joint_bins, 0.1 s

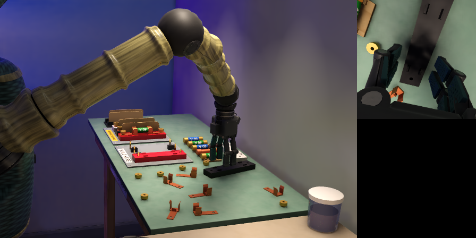R joints 124 11 40 85 -47 -59 39, 830 -14 53, 1 -1 -100, 13 -99 1, 62. Torso joints 561. Base. Camera -19 -1398 621, 42 87 -26, 90 -43 3

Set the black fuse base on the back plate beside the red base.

126 127 127 127 128 129 128 141 128 128 128 128
